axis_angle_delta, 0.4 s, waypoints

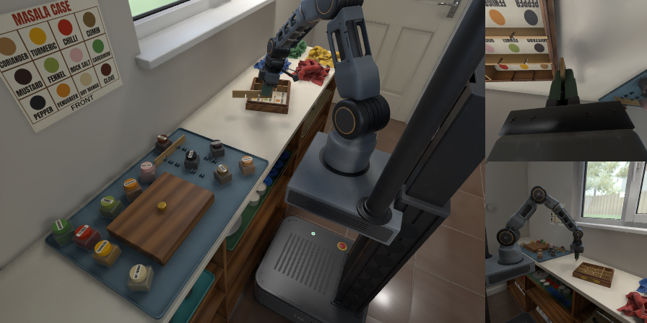R 451 -242 110, 16 9 -98, -50 87 0, 3. Base. Camera 46 734 703, 33 -64 -69, -88 -48 2

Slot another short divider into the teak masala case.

position: -2.9 -8.7 -2.2; rotation: -0.02 0.01 -1.00 10.9; gripper: 0.0
base: 0.0 0.0 0.0
